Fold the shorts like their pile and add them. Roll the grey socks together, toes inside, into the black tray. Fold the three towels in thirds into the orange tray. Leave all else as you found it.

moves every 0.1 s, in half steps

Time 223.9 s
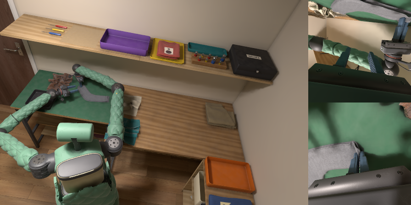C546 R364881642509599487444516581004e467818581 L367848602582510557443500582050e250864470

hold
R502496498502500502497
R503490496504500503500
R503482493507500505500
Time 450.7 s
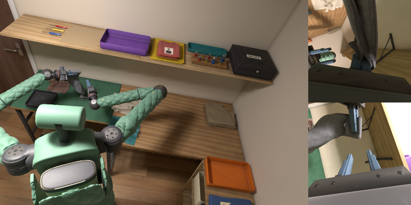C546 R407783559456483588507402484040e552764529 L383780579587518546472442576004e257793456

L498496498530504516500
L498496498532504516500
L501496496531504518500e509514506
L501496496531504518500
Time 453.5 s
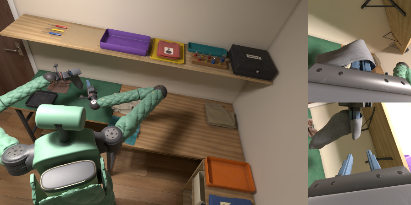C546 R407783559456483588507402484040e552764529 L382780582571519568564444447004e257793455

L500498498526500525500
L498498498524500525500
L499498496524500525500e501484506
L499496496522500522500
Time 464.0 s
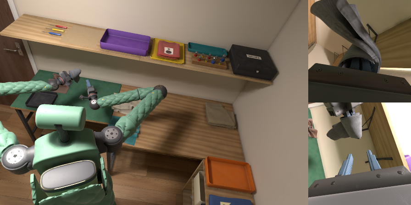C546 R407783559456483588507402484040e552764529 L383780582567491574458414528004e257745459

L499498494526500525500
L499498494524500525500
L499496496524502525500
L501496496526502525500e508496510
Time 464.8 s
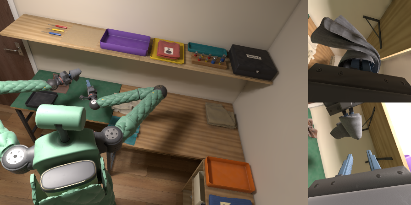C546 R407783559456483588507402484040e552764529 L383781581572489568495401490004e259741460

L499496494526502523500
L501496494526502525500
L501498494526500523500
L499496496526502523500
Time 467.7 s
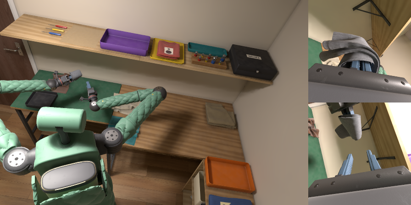C546 R407789559456483588507402484040e551769529 L383787580579490560533423445004e261741461

R498546498e493548505 L498546498e508552514
R498544498e493546505 L498542498e508548512
R499540496e495544503 L501538496e508546510
R499538496e495544503 L501536496e506546509
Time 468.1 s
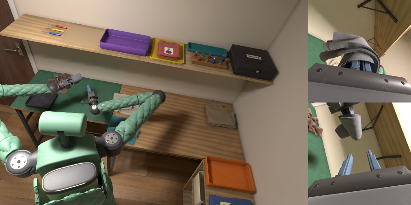C546 R407799559456482588507402484040e551779530 L383797580579490560533423445004e261750461

R499536496e495544503 L499536496e506546509
R498536498e495542503 L498536498e506544509
R498536498e495540503 L498534498e508542510
R498538498e495544503 L499538496e508546510
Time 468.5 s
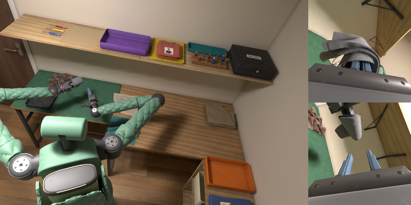C546 R407808559456482588507402484040e551788530 L383806580579490560533423445004e261759462

R499538496e495546503 L499540496e506548509
R499536496e495544503 L501538496e506546509
R498538498e495542503 L500536498e508546510
R498542498e495546503 L498540498e506548509
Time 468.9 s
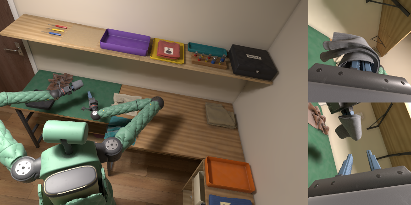C546 R407817559456483588507402484040e551797530 L383815580579490560533423445004e261768462

R498538498e495544503 L498538498e506546509
R499536496e495542503 L499536496e506544509
R499532496e495540503 L501532496e506542509
R499534496e495540503 L499534496e506542509
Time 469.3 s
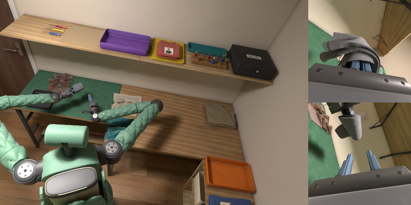C546 R407825559456482588507402484040e551806530 L383822580579490560533423444004e261777462

R498534498e495538503 L498534498e506542509
R498534498e495538503 L498532498e506540509
R498530498e495536503 L500530498e506538509
R498528498e495534503 L501528496e507536507
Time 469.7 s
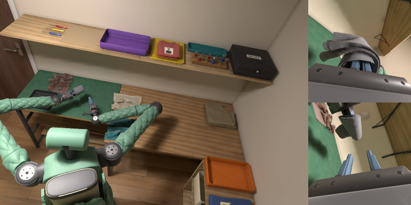C546 R407834559456483588507402484040e551813530 L383831580579490560533423445004e261785462

R500526498e498536502 L499526496e507536505
R500518498e498530502 L498516498e507530505
R498506498 L498506498
hold
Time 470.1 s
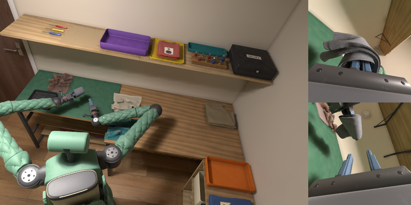C546 R407838559456483588507402484040e551818529 L383836580579490560533423444004e262790461

hold
hold
L500500498
hold
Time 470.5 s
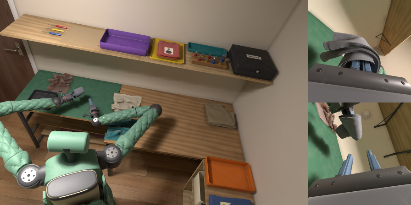C546 R407838559456483588507402484040e551818529 L383836580579490560533423445004e262790461

hold
hold
hold
hold
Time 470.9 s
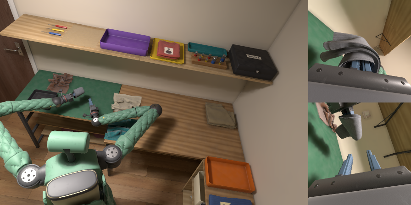C546 R407838559456483588507402484040e551818529 L383836580579490560533423445004e262790461

hold
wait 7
R500494498496500499540 L498498498504500503500
R500490500491500496540 L498498500506500503500
R499482506485500491540 L500498500507500505500
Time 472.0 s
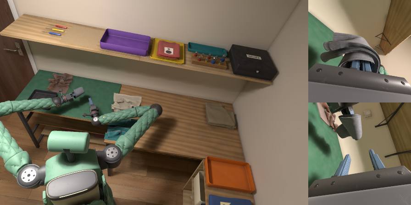C546 R407838560456486589506401487063e552817529 L383836580579490560533425443004e262790461

R500478512480500488533 L500498502509502508500
R501472516472498487500 L499498504512502510500
R501472516468498484500 L499500506514502513500
R501472516466498484500e504446489 L499500506514502513500
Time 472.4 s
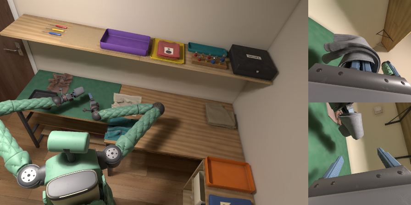C546 R407833563455507589496400506096e555809526 L383836582581491558538432437004e263789462

R501474518466498484500e506442489 L499498508514502513500
R501474518466498484500 L499498506516502513500
R503478519467498482500 L499498506516502513500
R503482519467498482500 L499498506514502511500
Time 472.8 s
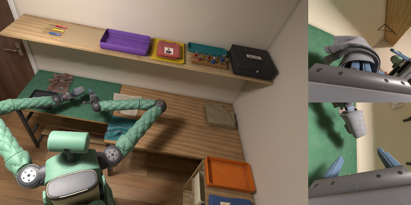C546 R408828568457535583484406531096e557797523 L383837584583493556543443430004e265787464

R502484521466500484500 L499498506514502511500
R502486521466500484500 L499500506516500513500e515496515
R502488521466500484500 L497500506516502513500
R498490522467500482500e469464513 L499500506514502511500
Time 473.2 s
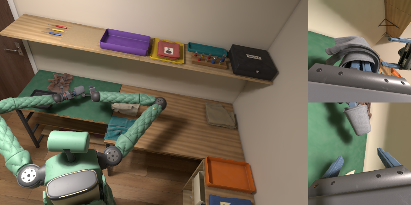C546 R408826572461556573474417550096e555788523 L383837585584494555546454424004e266786465

R494490523467500482500e460462517 L499500506514502511500
R485490526467500482500e451466523 L499500506516502511500
R481492525468500484500e442472528 L499498506516502511500
R476492528466500484500e435476533 L499498506516502511500
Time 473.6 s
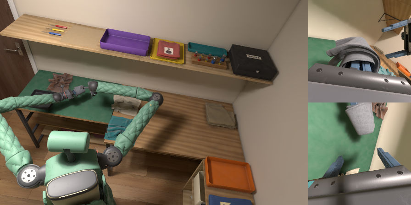C546 R407825578470577556464436568096e546780526 L383838587585495552548466419004e268785467

R472490529467500482500e426476535 L497498506516502511500
R468492531467500482500e415480539 L499500506514504511500
R464492532469500482500e409486540 L499500506514504511500
R461492533468500484500e405490539 L499498506516502511500
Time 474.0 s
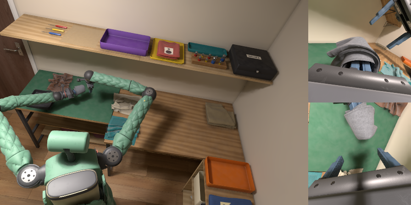C546 R400823587483593532456464582096e530775533 L383839590587497549548481414004e270784468

R459494535468500484500 L499498506516502511500
R462494531472500485500 L499498504514502511500
R466496528476500485500 L499498504513502508500
R476496520483500491500 L498496502509502506500
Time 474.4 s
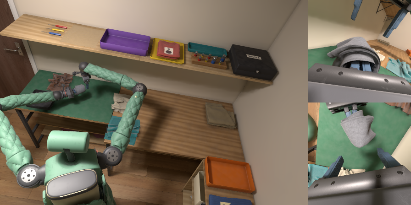C546 R391823594494599510453488588096e512773539 L383839591588498548548494412004e271784469

R484498509491500494500 L500496500506502503500
R494496501
hold
R500496498
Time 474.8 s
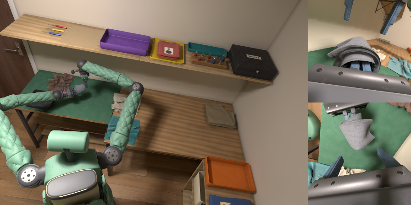C546 R389823596496600506453493588096e507773540 L383839592588498547547496412004e272784470

R500498498500500500500
L498498498
hold
R500496498
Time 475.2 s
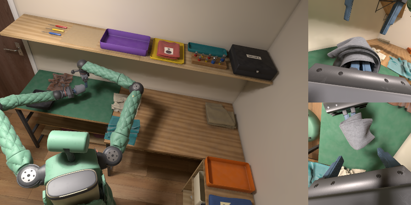C546 R389823596496600506453493588096e507774541 L382839592588498547547496412004e272784470

R500496498
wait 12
R499500496500500500492
R497506495
R496514491498500498500e480510508
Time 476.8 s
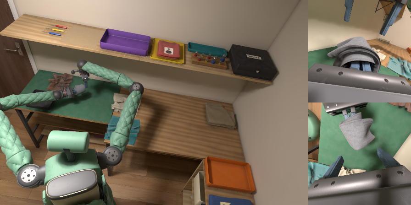C546 R389824596496600506453493588088e507774541 L382839592588498547547496412004e272784470

R494520489496500497496e476510510
R492526488496500497500
R494530489494500497500
R494532489494500497500
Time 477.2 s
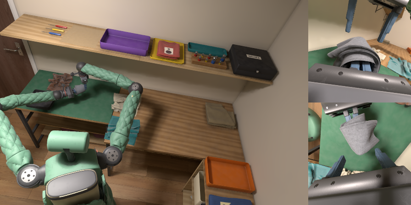C546 R388830594499600502453497588084e506776542 L382839592588498547547496412004e272784470

R496534491496500499500
R497532495496500499500
R498532498e482520511
R498532498
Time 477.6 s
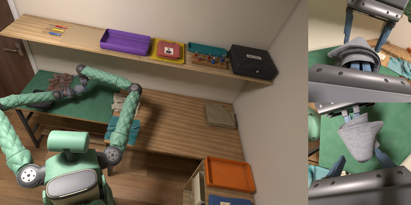C546 R387838593499600499453500588084e504779543 L383839592588498547547496412004e272784470

R498532498
R498530500
R498524500
R500516498
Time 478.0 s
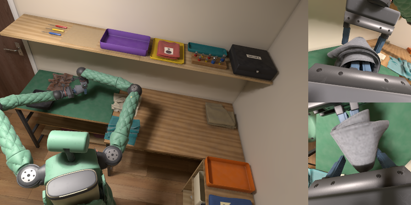C546 R387845593499600499453500588084e504782544 L382839592588498547547496412004e272784470

R500510498
hold
hold
hold
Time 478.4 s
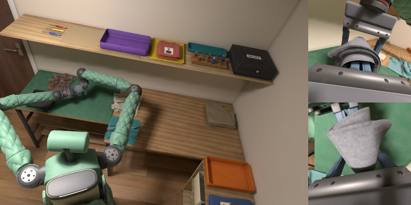C546 R387847594499600499453500588084e504783544 L382839592588498547547496412004e272784470

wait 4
R498494498500500500493
hold
R498496498500500500493
R500498498500500500493
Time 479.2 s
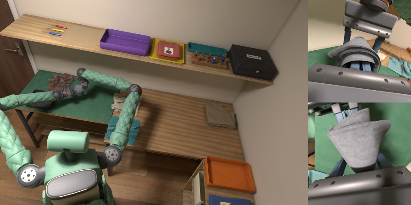C546 R387846594499600499453500588074e504783544 L382839592588498547547496412004e272784470

R500498498500500500493
R498496498502500500493
R498496498502500500493
R501496496500500498493
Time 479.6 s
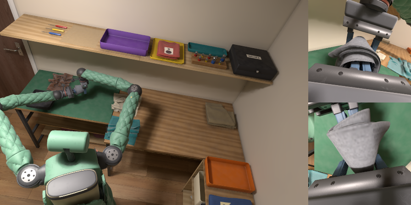C546 R387846594499600500453500588060e504783544 L382839592588498547547496412004e272784470

R501496496500500498493
R498496498500500500493
R498498498500500500493
R500498498500500500493
